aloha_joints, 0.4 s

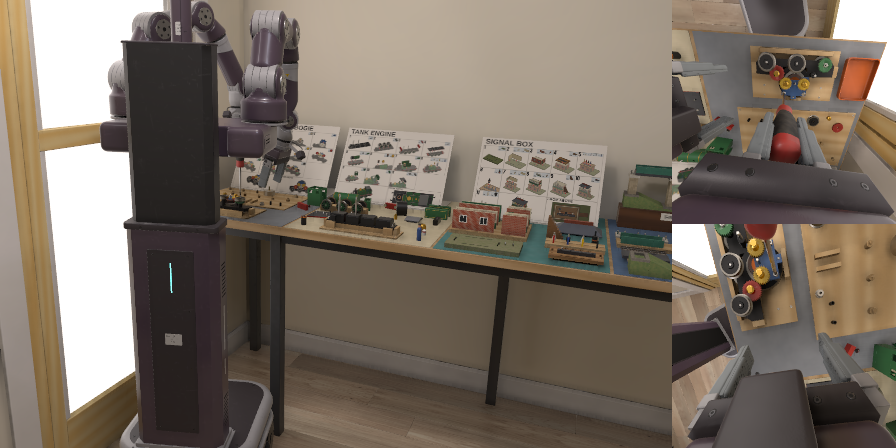R joints 4 20 60 92 78 18 -153, 367 -145 113, 9 29 -95, 96 -30 0, 94. L joints -32 30 32 85 0 33 7, 410 -31 199, 0 0 -100, 41 91 0, 30. Torso joints 830. Base. Camera -1618 -545 507, 96 8 -26, 9 -100 3
[-0.559, 0.515, 0.556, 1.489, 0.007, 0.583, 0.128, 0.32, 0.070, 0.345, 1.047, 1.613, 1.357, 0.306, -2.677, 1.00, 0.830, 0.000, 0.000, 0.000]

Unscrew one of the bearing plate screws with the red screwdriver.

[-0.557, 0.517, 0.560, 1.491, 0.000, 0.584, 1.105, 0.22, 0.069, 0.347, 1.044, 1.614, 1.355, 0.306, -2.674, 1.00, 0.830, 0.000, 0.000, 0.000]
